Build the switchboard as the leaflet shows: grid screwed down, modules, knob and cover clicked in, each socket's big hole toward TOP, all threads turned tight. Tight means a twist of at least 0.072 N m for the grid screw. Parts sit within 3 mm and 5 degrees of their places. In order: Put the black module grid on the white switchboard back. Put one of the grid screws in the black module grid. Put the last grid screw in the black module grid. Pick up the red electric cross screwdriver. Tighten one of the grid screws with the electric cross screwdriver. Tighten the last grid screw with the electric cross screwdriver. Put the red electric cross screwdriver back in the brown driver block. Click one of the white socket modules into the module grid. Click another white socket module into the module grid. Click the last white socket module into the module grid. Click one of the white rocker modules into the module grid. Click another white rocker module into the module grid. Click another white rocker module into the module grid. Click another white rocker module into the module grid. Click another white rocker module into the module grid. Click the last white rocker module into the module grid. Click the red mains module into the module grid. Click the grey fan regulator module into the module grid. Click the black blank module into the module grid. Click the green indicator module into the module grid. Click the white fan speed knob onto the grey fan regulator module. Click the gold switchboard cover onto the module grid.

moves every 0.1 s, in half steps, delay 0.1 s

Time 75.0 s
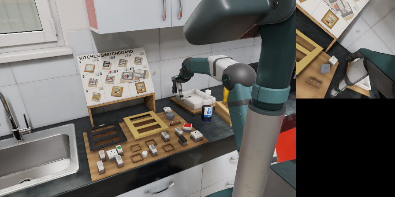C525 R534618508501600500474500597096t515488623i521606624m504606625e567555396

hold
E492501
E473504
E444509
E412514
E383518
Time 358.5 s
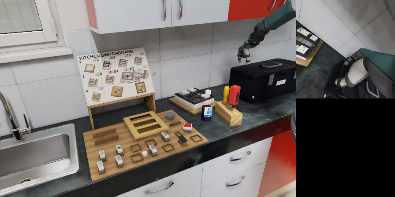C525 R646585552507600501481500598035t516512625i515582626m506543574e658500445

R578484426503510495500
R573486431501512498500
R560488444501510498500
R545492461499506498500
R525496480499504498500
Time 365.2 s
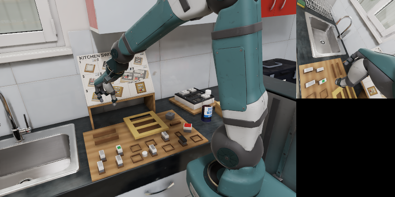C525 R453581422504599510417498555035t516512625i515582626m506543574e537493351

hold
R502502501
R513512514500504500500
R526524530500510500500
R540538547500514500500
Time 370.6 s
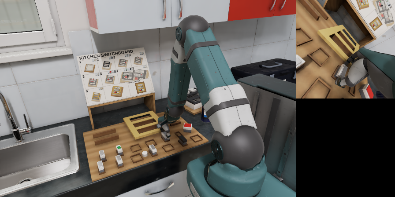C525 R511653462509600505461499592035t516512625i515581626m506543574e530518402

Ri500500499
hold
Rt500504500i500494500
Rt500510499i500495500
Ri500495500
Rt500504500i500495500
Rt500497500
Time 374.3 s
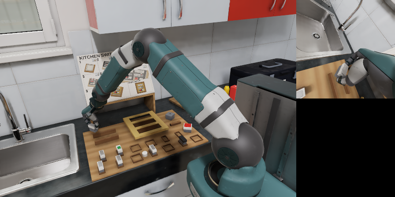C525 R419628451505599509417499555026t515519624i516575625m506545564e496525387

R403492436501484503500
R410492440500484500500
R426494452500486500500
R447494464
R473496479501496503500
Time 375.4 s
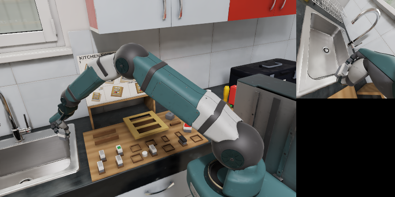C525 R392626434502599510409498540026t515519624i516575625m506545564e485532380

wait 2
B498500500
B492500500
B483500499
B473500499
B465500498
B457500498
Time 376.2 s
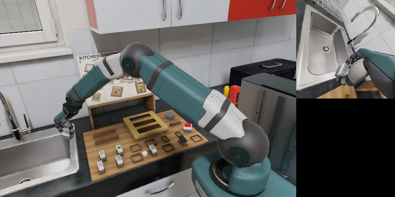C525 R397626437502599510409498541026t515519624i516575625m506545564e491532383

B449500498
B442500498
B437500498
B434500497
B430500497
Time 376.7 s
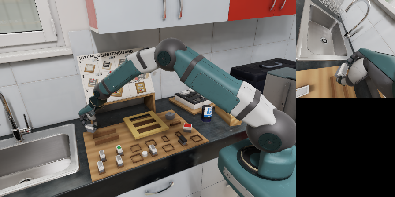C525 R423626450502599510409498541026t515519624i516575625m506545564e516532395

B429500497
B428500497
B428500497
B430500497
B434500497
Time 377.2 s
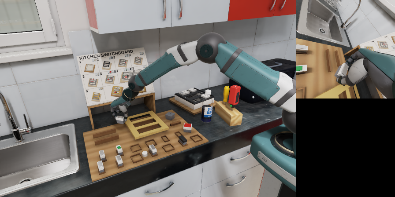C525 R458626467503599510409498542026t515519624i516575625m506545564e550532411

B439500497
B444500497
B450500498
B457500498
B465500499
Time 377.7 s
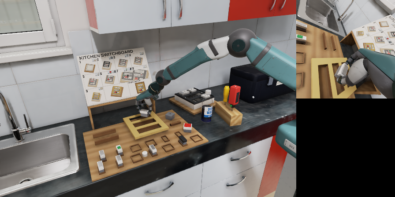C525 R488626481502600510410498543026t515519624i516575625m506545564e579532424

B474500499
B484500500
B493500500
B499500496
B501500487
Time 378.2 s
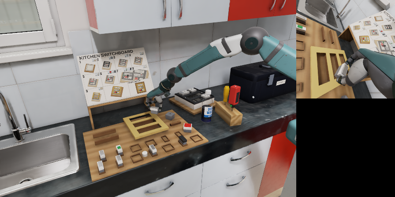C525 R499626486502600510410498543026t515519624i516575625m506545564e591532430

B502500475
R502500504 B502500464
B503500454
B503500445
B503500437
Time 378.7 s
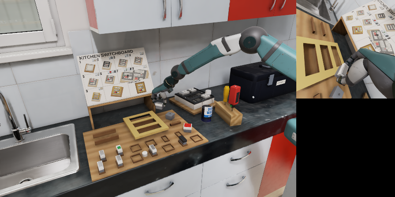C525 R508626503504599510415498552026t515519624i516575625m506545564e594533437

R502500501 B503500431
B504500426
B505500421
R500498500 B505500418
B504500417
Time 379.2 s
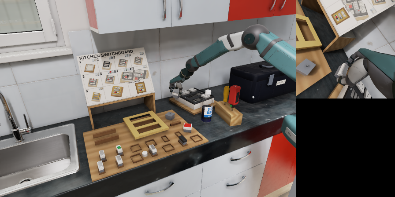C525 R539626538506599508431498572026t515519624i516575625m506545564e604532453

B504500418
R502500500 B504500420
B505500424
B504500429
B504500436
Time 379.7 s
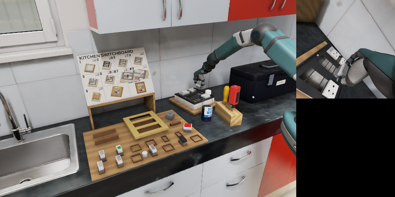C525 R584626569508599506455498589026t515519624i516575625m506545564e621532468

B503500444
R498500498 B503500453
B502500462
B501500472
R500498500 B501500484
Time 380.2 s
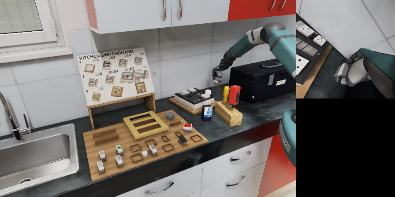C525 R617626581509599504473498596026t515519624i516575625m506545564e635532474

R498498499
hold
hold
hold
hold
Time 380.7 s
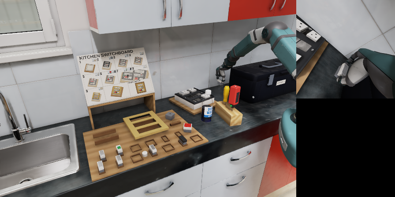C525 R621626582509599504476498597026t515519624i516575625m506545564e636532475

hold
R480500504500498500500
R458500507500494500500
R432500511500490500500
R417498516500488500500
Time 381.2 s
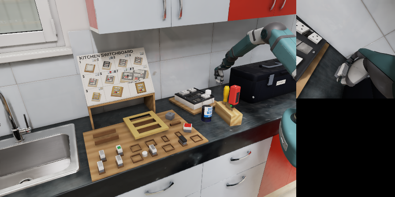C525 R617626582509600504474498596026t515519624i516575625m506545564e635534476

R407500517500486500500
R403500518500486500500
R400500517501488502500
R400500517501488502500
R404500515501488502500
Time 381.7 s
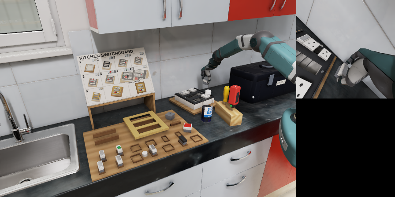C525 R594626587508600505463499593026t515519624i516575625m506545564e625543479

R412500515500488500500
R430500511502492499500
R451500509503494501500
R472498505
hold
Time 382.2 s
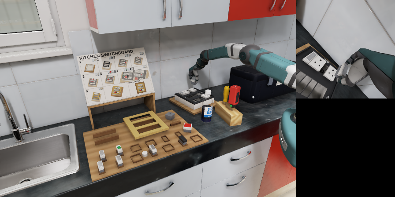C525 R574626590508600506455498589026t515519624i516575625m506545564e616558481

hold
hold
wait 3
R490512495500498500500
R480526490499496498500
R470540484499494498500
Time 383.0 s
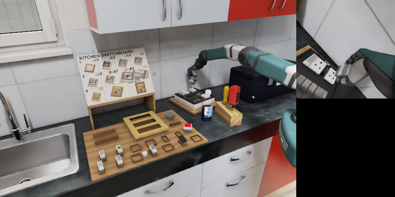C525 R572627590507600506454498589026t515519624i516575625m506545564e615560481

R467544483500494500500
R477544486500496500500
R489536493
R495526497500498500500
R497520499
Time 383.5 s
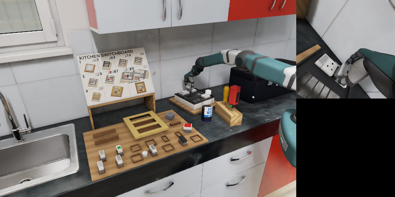C525 R566638587508600506450498587026t515519624i516575625m506545564e613564481

R500518500
R500516500
R500510500
hold
hold
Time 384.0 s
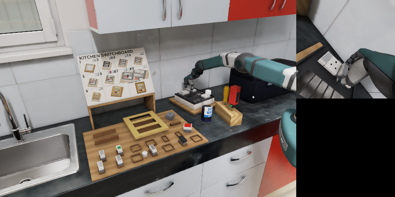C525 R566642587508599506450498587026t515519624i516575625m506545564e612567481

hold
hold
R500502500
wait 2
R503504501500500500500t501509498i500492499
R504506501t502515497i501486498
R503506501t502519496i502482497
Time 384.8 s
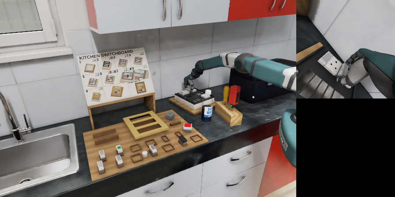C525 R566642587508599506450498587025t515519624i515575625m506545564e612567482

R501506502m500500499
R500508500i502482496
R499508498t502519496
R497508499
R497508499
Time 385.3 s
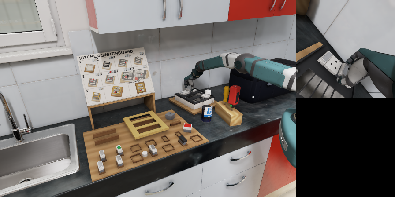C525 R566643587508599507450498587025t515520624i515574625m506545563e612567482

R497508499
hold
R500510500
R502514499
R500516500
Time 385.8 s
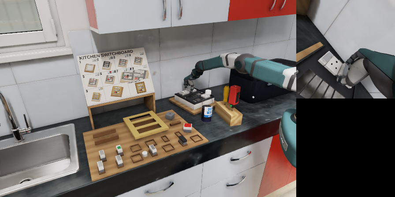C525 R566643587508599507450498587025t515520624i515574625m506545563e612568482

R500512500
R500512500
hold
hold
Rt501510499i501491499
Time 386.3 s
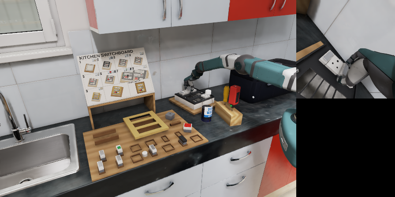C525 R566644587508599507450498587025t515520624i515574625m506545563e612569482

Rt500499500i500499500
Rt500498500i500502500
Rt500496500i500504500
Rt500493500i500506500m500499503
Rt500492501m500500506
Rt500492501m500499507
Rt500491501m500500506
Rm500500505
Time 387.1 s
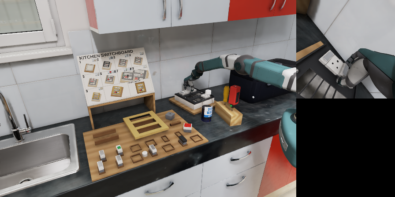C525 R566644587508599506450498587031t515516624i515581625m506544569e612570482

Rt501491500
R502510499m500500502
R502506499t501492500m500500501
R500492500
R500472500
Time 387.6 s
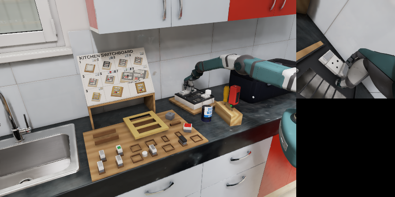C525 R566644587508599506450499587037t515510624i515581625m506544574e612569482

R502460493497500499500t500501500
R510466480491500497500t500505500
R514478472486500494500
R517488467481500493500t500504500
R513498475486500494500
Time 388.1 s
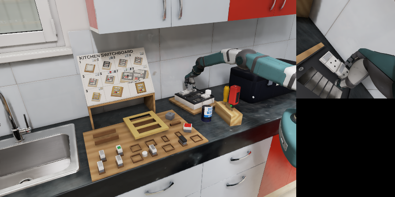C525 R568637583510599501450505587037t515510624i515581625m506544574e613561481

R507506487492500496500
R503516497
R500524500
R502532499
R501540497
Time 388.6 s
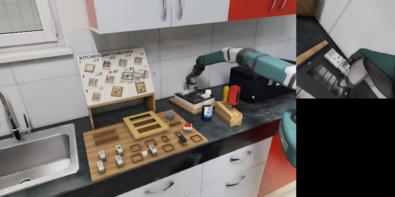C525 R569638580513599495450511586035t515512624i515581625m506544574e613561481

R503540497
R505532496i500504501
Ri501505501
Ri501506501
hold
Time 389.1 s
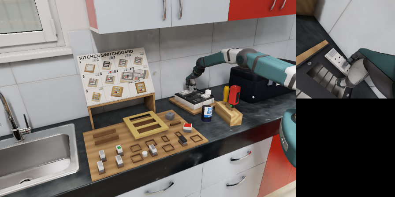C525 R569640580512599497450509586033t515512624i515578625m506544574e613562481

R505518496i501508501
R505494496
R512468490493502498500i501508501
R524440478498504501500i500505501
R546428458501506502500i500498500
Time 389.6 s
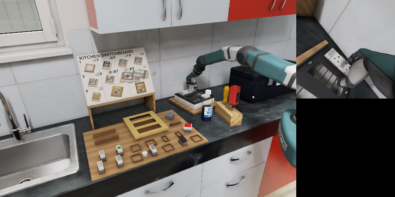C525 R571636579513599494451512587037t515512624i516585626m506544574e613558480

R563436440501508502500i499496500
R572446429501510502500
R575448426501510502500i500498500
R577448425501512502500
R575448426501512502500
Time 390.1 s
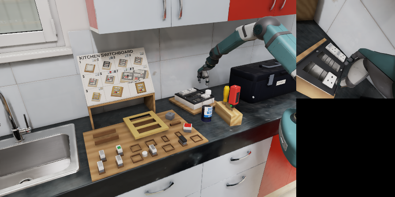C525 R588620562510599496458508590036t515512624i515582626m506544574e622527468

R576448428501512502500
R578448427501512502500
R578450427501514502500
R578450427501514502500
R578448427501516502500
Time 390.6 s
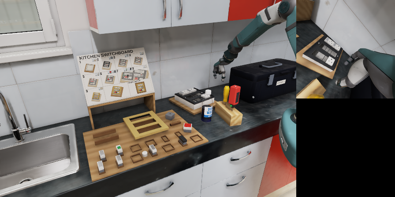C525 R607606543506600497469505595036t515512624i516582626m506544574e633506448

R578448427501516502500
R578448427501516502500
R578448429501518502500
R580448429501520502500
R583450430501522502500
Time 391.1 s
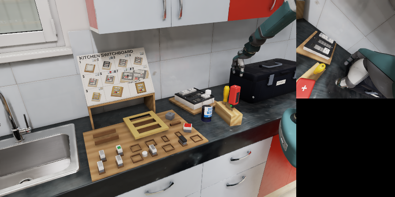C525 R626593524503600499484502599036t515512624i516582626m506544574e642495424

R586452433503524501500
R587456437503524501500
R581466449503524501500
R567478466503522501500
R548490485501514502500
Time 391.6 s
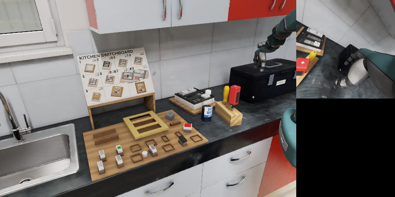C525 R646582508500600501504499600036t515512624i516582626m506544574e645493400

R526496496500506500500
hold
hold
hold
hold
hold
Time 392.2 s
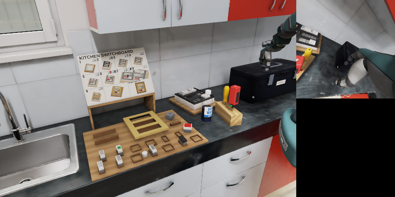C525 R651581507500600502509498600036t515512624i516582626m506544574e644493397

R502500499500500500500
hold
R500500500
hold
B500500502
B499500509
B499500521
B499500533
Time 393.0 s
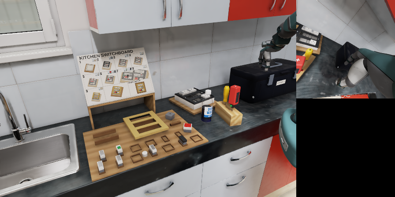C525 R649581507500600502507498600036t515512624i516582626m506544574e644493397

B498500543
R498500500 B497500552
B497500561
B497500568
R498500500 B496500574
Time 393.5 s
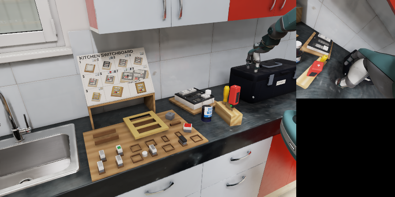C525 R630581503500600502489498599036t515512624i516582626m506544574e646493394

B496500578
B496500581
B496500582
R498500500 B495500581
B495500579
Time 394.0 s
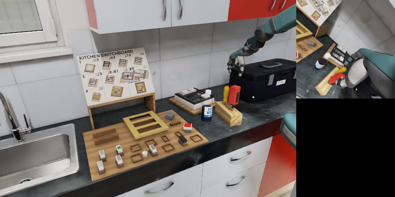C525 R603581490499600502461498592036t515512624i516582626m506544574e649493390

B496500577
B497500572
B497500565
R500500500 B497500557
B497500548
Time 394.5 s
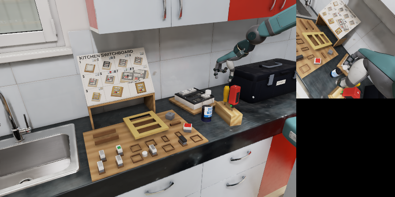C525 R582581471499600502438498579036t515512624i516582626m506544574e653493387

R500500500 B498500538
B498500528
R500500500 B499500517
R502500501
hold
